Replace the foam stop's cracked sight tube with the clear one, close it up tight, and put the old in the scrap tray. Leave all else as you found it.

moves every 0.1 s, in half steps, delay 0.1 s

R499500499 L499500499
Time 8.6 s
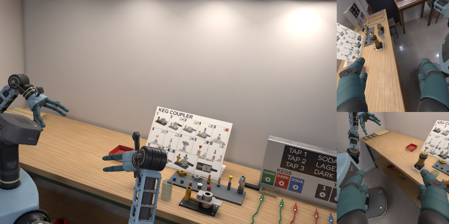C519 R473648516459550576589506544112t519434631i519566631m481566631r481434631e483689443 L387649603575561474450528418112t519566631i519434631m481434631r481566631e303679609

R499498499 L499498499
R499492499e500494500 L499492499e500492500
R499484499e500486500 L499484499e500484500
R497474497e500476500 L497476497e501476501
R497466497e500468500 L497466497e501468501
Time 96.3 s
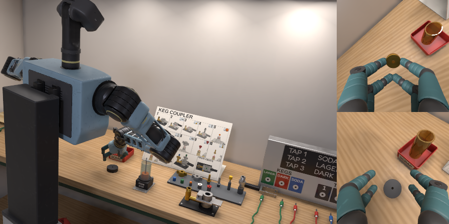C519 R448704638472577558590500544071t519456631i519544631m481543631r481456631e507644545 L415682679524582552554533422023t519520631i519481630m481494626r481505626e331608639

R499564496t500506500i500494500m500495500r500507500
R500554497t500512500i500488500m500488500r500512500
R500542497t500512500i500488500
R499526496t500503500i500496500m500496500r500505500
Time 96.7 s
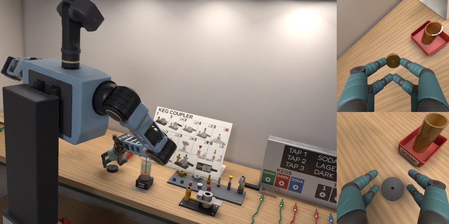C519 R448713638472577558590500544057t519464631i519537631m481537631r481463631e504646545 L415682679524582552554533422023t519520631i519481630m481494626r481505626e331608639

Rt500507499i500488498m500488498r500513498
Rt500513497i500479495m500479495r500522495
Rt500517496i500475493m500474493r500526493
Rt500497501i500504501m500497500r500501501
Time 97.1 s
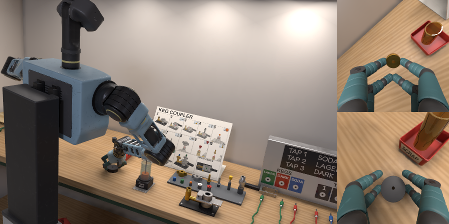C519 R448716638472577558590500544031t519475630i519522629m481533631r481468631e503647545 L415682679524582552554533422023t519520631i519481630m481494626r481505626e331608639

Ri500513503
hold
Rm500496500r500503500
R502496499r500504500
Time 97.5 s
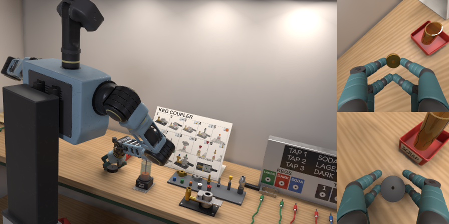C519 R448716638472577558590500544043t519469631i519529631m481534631r481466632e503647545 L415682679524582552554533422023t519520631i519481630m481494626r481505626e331608639

R500472497m500495500r500505500
R502440496
R507404492m500494500r500506499
R512378489
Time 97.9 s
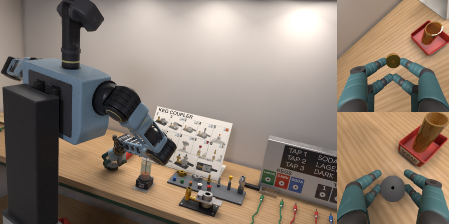C519 R448711638472577558590500544046t519469631i519531631m481533631r481466632e504646545 L415682679524582552554533422023t519520631i519481630m481494626r481505626e331608639

R525364479500502500500m500494499r500507499
R538358470m500493499r500507499
R555366457500504500500
R573378444500506500500r500508499
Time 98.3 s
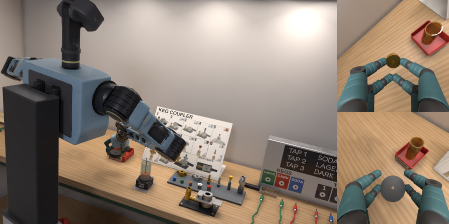C519 R452691635473577558590500543046t519469631i519531631m481533632r481467632e512641543 L415682679524582552554533422023t519520631i519481630m481494626r481505626e331608639

R589398432500506500500m500492499
R604418421500508500500m500492498r500508498
R613440414500508500500m500491498r500509498 Lt500481493i501527488
R620460410498508501500
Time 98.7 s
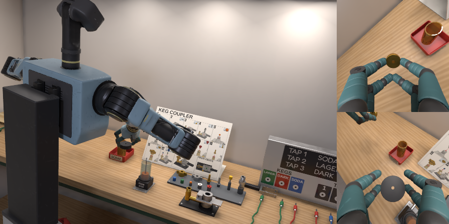C519 R465676625475576559592499540046t519469631i519531631m481533631r481467631e523633533 L415682679524582552554533422023t519520631i519481630m481494626r481505626e331608639

R620476410498508501500
R615488413500508500500m500491498r500510498
R594506429500508500500m500490498 Lt500483493i501527488m500511494r500488494
R568518447
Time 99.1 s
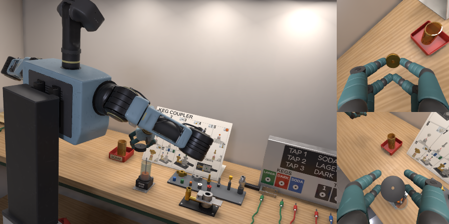C519 R483672612477576560593500536046t519469631i519531631m481533631r481467631e531623514 L415682679524582552554533422023t519520631i519481630m481494626r481505626e331608639

R541520468r500511498 Lt500483494i501526489m500510495r500489495
Rm500489498 Li501526488r500489494
R507506492 Li501526488
Rm500488498r500512498 Lt500484494i501526488
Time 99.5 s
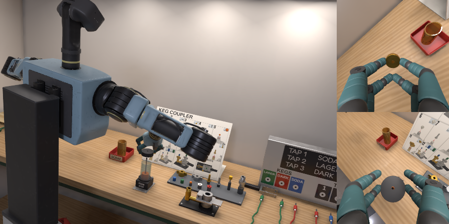C519 R490675607478576561594500534046t519469631i519531631m481533631r481467631e532619505 L415682679524582552554533422023t519519631i519480631m481494626r481505627e331608639

hold
Li501525489m500509495r500490495
Rm500487498
Rr500513498
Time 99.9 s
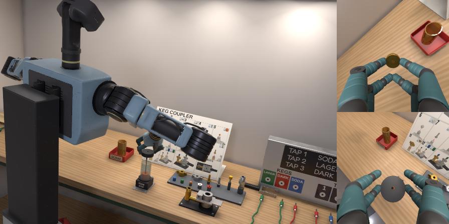C519 R490675607478577560594500534046t519469631i519531631m481533631r481467631e532619504 L415682679524582552554533422023t519519631i519480631m481494627r481505627e331608639

hold
Rm500486498
Rr500514498
hold
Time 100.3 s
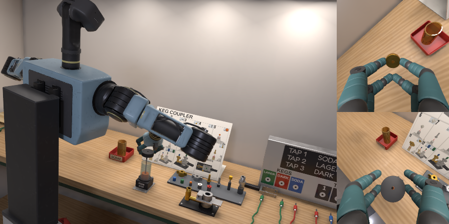C519 R490675607478577560594500534046t519469631i519531631m481533631r481467631e532619504 L415682679524582552554533422023t519519631i519480631m481494627r481505627e331608639

Rm500486498r500515498
Rm500485498
Rr500515498
Rr500515498
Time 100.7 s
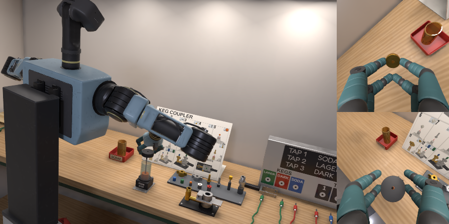C519 R490675607478577560594500534046t519469631i519531631m481533631r481467631e532619504 L415682679524582552554533422023t519519631i519480631m481494627r481505627e331608639

R496508498r500516498
R496524498m500484497
R496540498r500516497
R498550497
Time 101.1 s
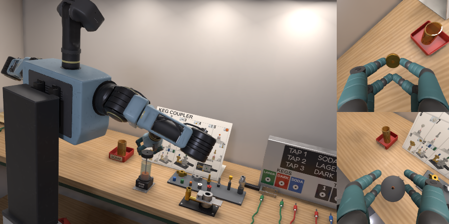C519 R490677607478577560594500534046t519469631i519531631m481533632r481467632e532620505 L415682679524582552554533422023t519519631i519480631m481494627r481505627e331608639

R499550498m500483497r500517496
R498544497
R500532497
R499520496m500482496
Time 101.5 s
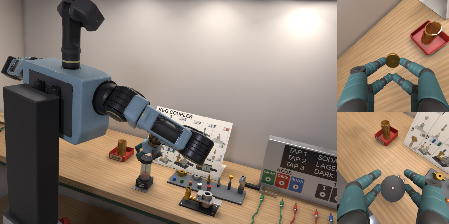C519 R490684607478577560594500534046t519469631i519531631m481533632r481468632e530623505 L415682679524582552554533422023t519519631i519480631m481494627r481505627e331608639

Rr500517496
hold
R499502498
Rm500482496r500518495
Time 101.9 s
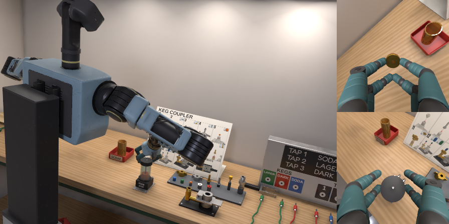C519 R490686607478577560594500534046t519469631i519531631m481532631r481468632e530624505 L415682679524582552554533422023t519519631i519480631m481494627r481505627e331608639

Rm500481496
Rt500488500i500512500m500494498r500506498
Rt500486500i500514500m500498499r500502499
Rm500501499r500500499
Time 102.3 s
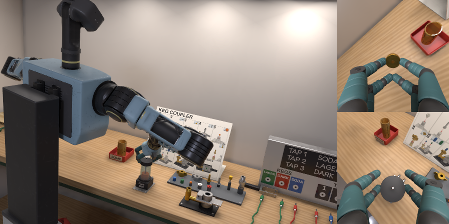C519 R490686607478577560594500534055t519464631i519535631m481533631r481467631e530624506 L415682679524582552554533422023t519519631i519480631m481494627r481505627e331608639

Rm500503500r500498500
Rm500504500r500496500
Rm500506501r500495501
Rm500508501r500492501
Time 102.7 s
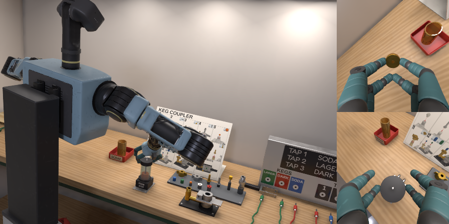C519 R490686607478577560594500534073t519455631i519544631m481536631r481464631e530624506 L415682679524582552554533422023t519519631i519480631m481494627r481505627e331608639

Rm500508500r500492500
Rr500494500
Rr500496500
Rm500502500
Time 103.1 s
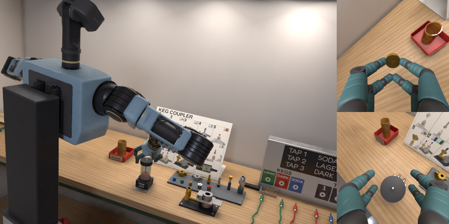C519 R490686607478577560594500534073t519455631i519544631m481544631r481456631e530624506 L415682679524582552554533422023t519519631i519480631m481494627r481505627e331608639

hold
hold
R500472497 L521496477496500501500
R503442498t500501500i500498500m500498500r500501500 L541494455491498502500e533514521
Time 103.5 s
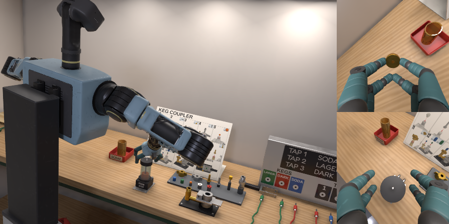C519 R490686607478577560594500534073t519455631i519544631m481545631r481455631e530624506 L415682679524582552554533422023t519519631i519480631m481494627r481505627e331608639

R521410495500504500500i500500501m500499500 L570490423484496505500
R546396491500508500500 L594488401480494507500
R579404486500512500500 L610486382474494509500
R609422482500516500500 L620486372473494510500
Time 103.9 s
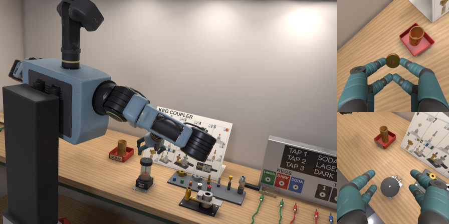C519 R493674607480577561595500532072t519456631i519544632m481544631r481456631e532619503 L425681668521587545555528421023t519519631i519480631m481494627r481505627e338611643

R629440480500518500500 L622484368473494510500
R639448477500520500500i500500499 L623486367473494510500e657554524
R644450476500522500500 L623484367472492509500e664546511
R642452477500522500500 L623484367472492509500
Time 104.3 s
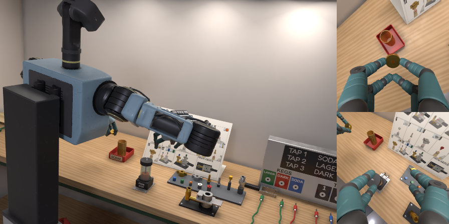C519 R513664604485577562597500523072t519456631i519544631m481544631r481456631e532610496 L444679648515593533556519420023t519519631i519480631m481494627r481505627e358621648

R641452479502522499500 L622484368473492510500
R632454480502520499500 L622484368473492510500
R613460482502518499500 L621486367473492510500e662522450
R588468485500514500500 L621484367472492509500e655514438
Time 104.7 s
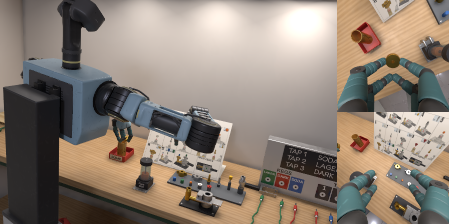C519 R534657601492577564599500512072t519456631i519544631m481544631r481456631e532605491 L463677629508598520559511420023t519519631i519480631m481494627r481505627e384627647

R556480491500510500500 L617484372472494509500e644506429
L607484382474494509500e630500424
R509494498 L588488400479494508500e605494430
L566490424484496505500
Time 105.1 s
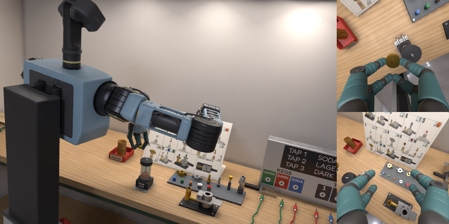C519 R544655600495577564600501507072t519456631i519544631m481544631r481456631e531603490 L480675609501600506562504422023t519519631i519480631m481494627r481505627e407629637

L540494453
L519496476
Lt500485495i501525488
hold
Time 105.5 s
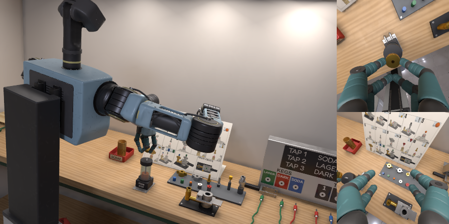C519 R544654600495577564600500507072t519456631i519544631m481544631r481456631e531603490 L487675601499600500563500422023t519519631i519480631m481494627r481505627e416628630

hold
hold
hold
Li501524489r500491495
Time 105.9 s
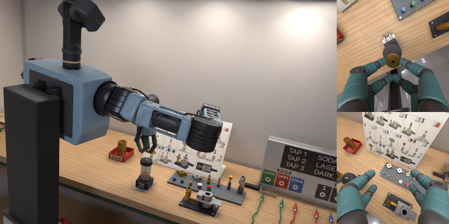C519 R544654600495577564600500507072t519456631i519544631m481544631r481456631e531603490 L488675601500600500563500422023t519520631i519481630m481494627r481505627e417628629

R496498501 L496498501
R494498502 L494500502
hold
hold
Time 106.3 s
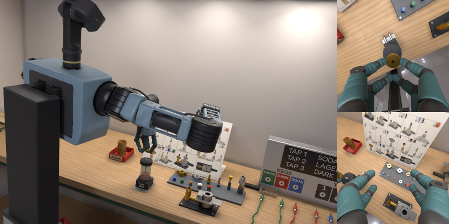C519 R544654600495577564600500507072t519456631i519544631m481544631r481456631e531603490 L488675601500600500563500422023t519520631i519481630m481494627r481505627e417628630

L496498501
hold
hold
L494514499
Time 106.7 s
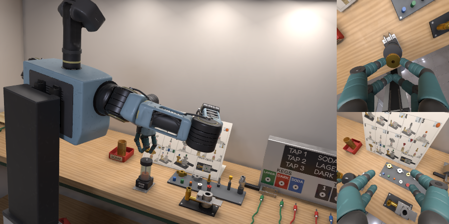C519 R544654600495577564600500507072t519456631i519544631m481544631r481456631e531603490 L487675602500600500563500422023t519520631i519481630m481494627r481505627e416628630

L494530499
L494542499
L494544499
L494538499
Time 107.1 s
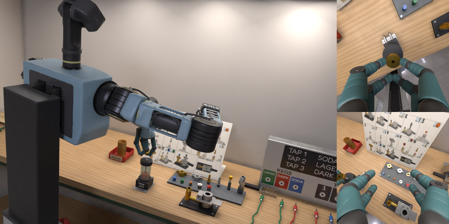C519 R544654600495577564600500507072t519456631i519544631m481544631r481456631e531604490 L487680602500600500563500422023t519520631i519481630m481494627r481505627e415630629

L494532499
L497520500
L497510500
hold
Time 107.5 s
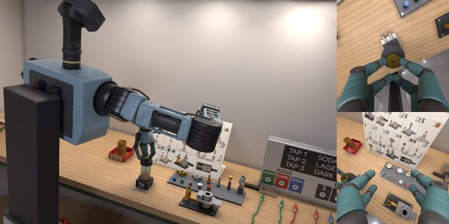C519 R544654600495577564600500507072t519456631i519544631m481544631r481456631e531604490 L487684602500600500563500422023t519520631i519481630m481494627r481505627e415632628

hold
R497498500 L497502502500516500500
L496502505500538500500
L495500511500568500500
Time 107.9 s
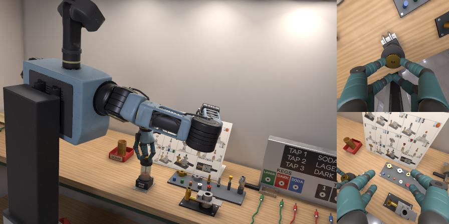C519 R544654600495577564600500507072t519456631i519544631m481544631r481456631e531604490 L487684602500600500561500420023t519520631i519481630m481494627r481505627e415632628

L493500515500596500500e501476519
L494500519500622500500e502468523
L498502521501640502500
L502502523501650502500
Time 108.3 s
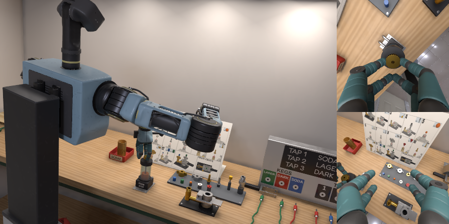C519 R544654600496577564600500507072t519456631i519544631m481544631r481456631e531604490 L486684604500600500516500401023t518520631i519481630m481494627r481505627e414629631

L507502522500654500500
L510500520500656500500
L513502518500658500500i501525489e515468507
L518500514500658500500e517468503
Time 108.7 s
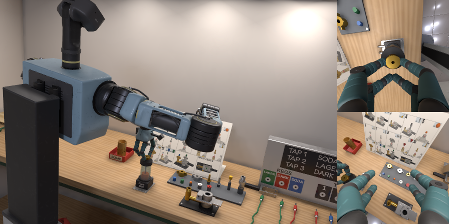C519 R544654600496577564600500507072t519456631i519544631m481544631r481456631e531603490 L487684607500600500441500419023t518520631i519481630m481494627r481505627e415625633

L520502510500660500500e523468498
L521500505500658500500
L523500501500658500500
L522500496500658500500
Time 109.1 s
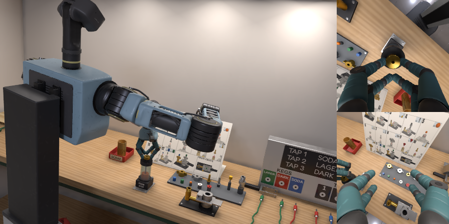C519 R544654600496577564600500507072t519456631i519544631m481544631r481456631e531603490 L490684609500600500401500489023t518520631i519481630m481494627r481505627e418620634

L522500489500660500500
L519500486502658499500
L516502481502658499500e524482482
L512500479502658499500e521482485
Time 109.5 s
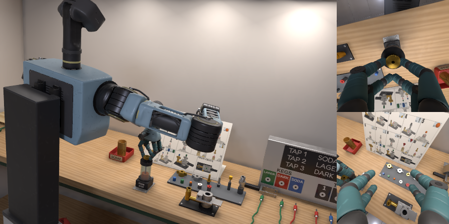C519 R544654600496577564600500507072t519456631i519544631m481544631r481456631e531603490 L494684608500600500431500573023t519520631i519481630m481494627r481505627e422617631

L507500475500658500500e518482487
L501500474500658500500e515486489
L497502475500658500500e510488493
L492502476500658500500e505490496
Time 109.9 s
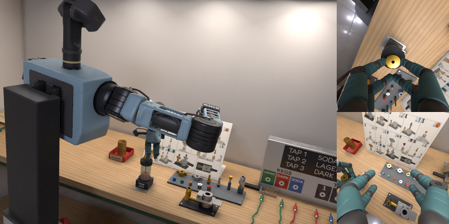C519 R544654600495577564600500507072t519456631i519544631m481544631r481456631e531603490 L495684605500600500496500600023t519520631i519481630m481494627r481505627e424615630

L486500478500656500500e503492500
L483500480500656500500e500494503
L478500484498656501500i501525489e496490508
L476502488498654501500i501525489e494492509
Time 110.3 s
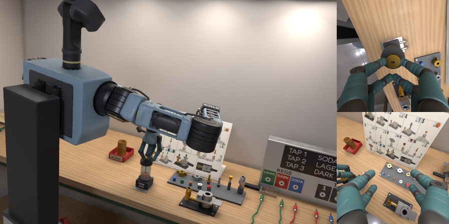C519 R544654600495577564600500507072t519456631i519544631m481544631r481456631e531603490 L494684601500600501571500571023t519520631i519481630m481494627r481505627e425613630

L475502493498650501500i501525489e495486511
L478500497500630500500i501525489e495488511
L480500500500606500500t500488496i501519492m500507496r500493496
L487502502500570500500t500496499i500507498m500502499r500498499
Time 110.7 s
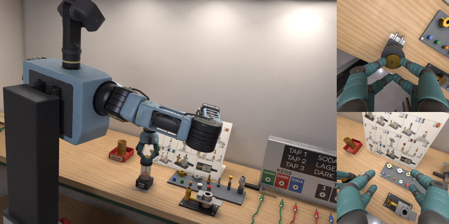C519 R544654600495577564600500507072t519456631i519544631m481544631r481456631e531603490 L491684600500600500600500503023t519520631i519481630m481494627r481505627e424611631

Lt500501500i500499500m500499500r500501500
L496500501t500503500i500497500m500497500r500503500
Lt500505500i500496500m500495500r500505500
Lt500510500i500490500m500484503r500516503
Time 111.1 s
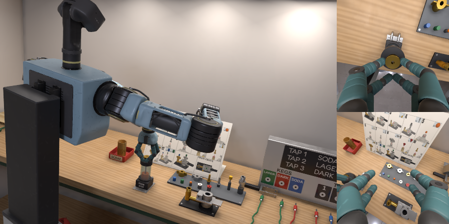C519 R544654600495577564600500507072t519456631i519544631m481544631r481456631e531604490 L490684600500600501598500480028t519522631i519478631m481492627r481508627e423611633

Lt500507500m500483503r500517503
Lt500503500i500496500m500485503r500516503
Lm500490502r500510502
hold
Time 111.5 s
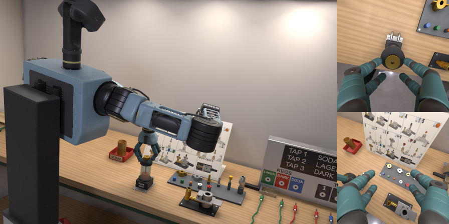C519 R544654600495577564600500507072t519456631i519544631m481544631r481456631e531604490 L490684600500600500598500480043t519529631i519470631m481476630r481524630e423611633

L497500500500498500500r500503501
L500498500500482500500
L503498500500462500500
L507496500499432498500r500501500
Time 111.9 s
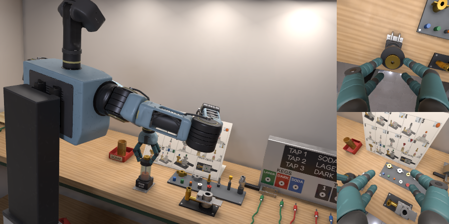C519 R544654600495577564600500507072t519456631i519544631m481544631r481456631e531604490 L490684600500600500599500484041t519528631i519471631m481472631r481528631e423611632

L513498501499404498500
L515498504499378498500
L516500508500360500500e511510485
L517498513500348500500e509508486
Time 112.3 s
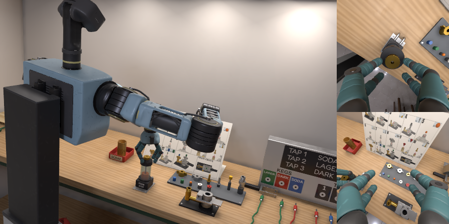C519 R544654600495577564600500507072t519456631i519544631m481544631r481456631e531604490 L492684600500600500594500533041t519528631i519471631m481472631r481528631e424612631

L513498515500344500500e509504488
L510498517500342500500
L505500521502340499500
L501500524502340499500
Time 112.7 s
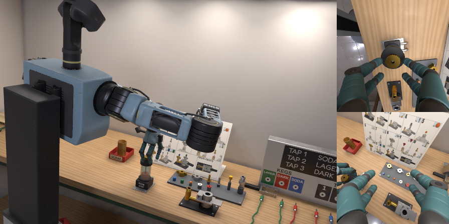C519 R544654600495577564600500507072t519456631i519544631m481544631r481456631e531603490 L495684603500600500541500591041t519528631i519471631m481472631r481528631e425613630

L496500525500340500500
L491498524500342500500
L487498522500342500500e487510509
L481498519500340500500e484512512
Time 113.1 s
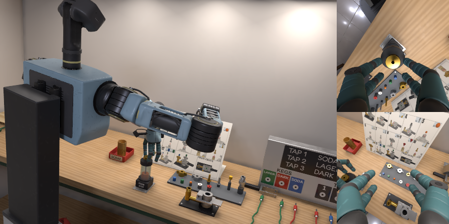C519 R544654600495577564600500507072t519456631i519544631m481544631r481456631e531603490 L495684606500600500460500592041t519528631i519471631m481472631r481528631e423616630

L479500515500340500500e482510513
L475500511500340500500
L475498506502340499500
L474498502502340499500
